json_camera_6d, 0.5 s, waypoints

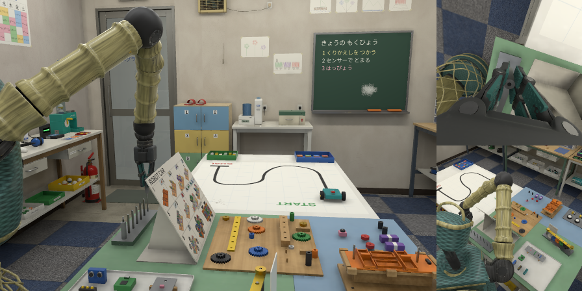R -291 146 1539, 1 98 18, 99 1 -12, 12. Base. Camera 1309, -1 -98 -18
{"arm": {"position": [-0.291, 0.146, 1.539], "rotation": [0.123, -0.183, 0.975, 0.992, 0.014, -0.122], "gripper": 0.012}, "base": [0.000, 0.000, 0.000]}

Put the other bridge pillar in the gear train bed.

{"arm": {"position": [-0.291, 0.156, 1.540], "rotation": [0.123, -0.184, 0.975, 0.992, 0.012, -0.123], "gripper": 0.000}, "base": [0.000, 0.000, 0.000]}
